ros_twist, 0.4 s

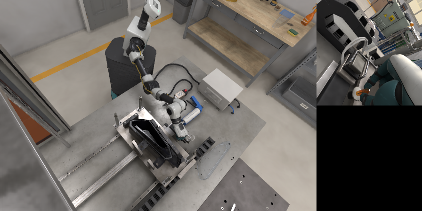R 582 -725 113, -1 -28 -96, 85 -51 14, 1, tips 15 35 124, 16 56 125, 6 45 63, -10 42 56, -22 42 51. Base. Camera 436 -1164 1182, -4 51 -86, 96 27 11

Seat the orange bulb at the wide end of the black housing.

twist: {linear: {x: 0.001, y: 0.005, z: 0.027}, angular: {x: 0.00, y: 0.00, z: 0.00}}
gripper: {position: 0.000}
thumb: {thumb_x: 0.000, thumb_y: 0.000, thumb_z: 0.000}
index: {index_x: 0.000, index_y: 0.000, index_z: 0.000}
middle: {middle_x: 0.000, middle_y: 0.000, middle_z: 0.000}
ring: {ring_x: 0.000, ring_y: 0.000, ring_z: 0.000}
little: {little_x: 0.000, little_y: 0.000, little_z: 0.000}
cmd_vel: {linear: {x: 0.000, y: 0.000}, angular: {z: 0.000}}
